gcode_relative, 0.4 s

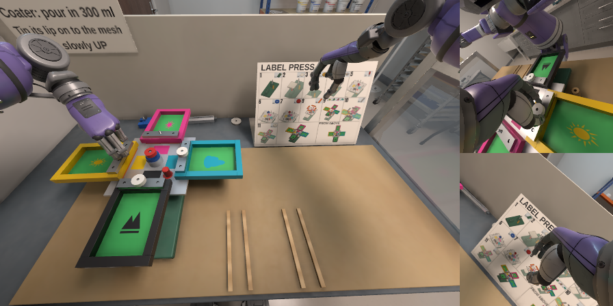R 618 -304 229, 0 0 -100, 97 25 0, 39, tips 15 20 124, 24 73 125, 6 74 125, -10 40 66. L 461 290 154, 0 -1 -100, 65 76 0, 22, tips 15 -29 124, 24 -66 126, 6 -66 125, -10 -43 56. Base. Head -3 50. Camera 177 -3 464, 65 -3 -76, -4 -100 0

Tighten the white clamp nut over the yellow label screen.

T1 G91 G1 X0.0 Y0.0 Z0.0 A0.0 B0.0 C0.0 S39.3
T2 G91 G1 X-0.1 Y-0.7 Z0.5 A0.0 B0.0 C-46.4 S7.8
T2 M100 (thumb) -0.6 4.2 0.8
T2 M100 (index) 0.4 -3.1 0.6
T2 M100 (middle) 0.0 -2.6 0.9
